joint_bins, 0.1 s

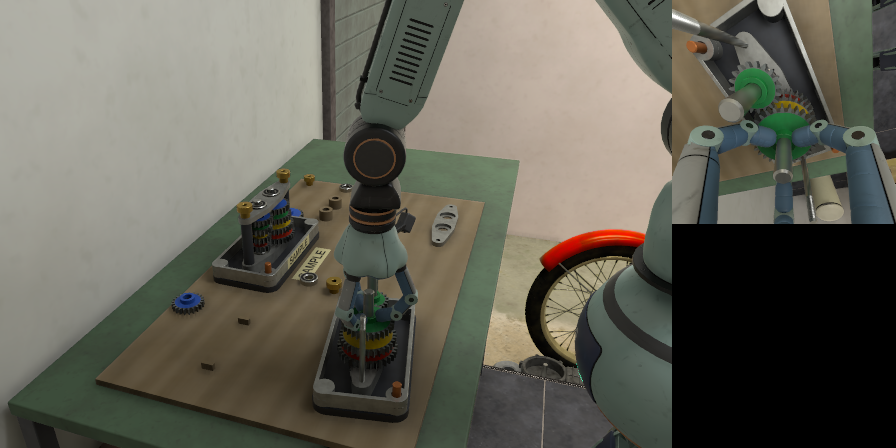R joints -9 30 128 -5 16 -119, 370 63 863, 2 0 -100, -68 74 -2, 18, tips 0 -18 132, 15 9 132, -14 8 132. Torso joints 303. Base. Camera 187 712 1353, 30 -84 -45, -94 -33 -1

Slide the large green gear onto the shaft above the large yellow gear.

128 129 128 128 127 125 6 128 128 128 128 128 128 128 128 128 128 128 128 128
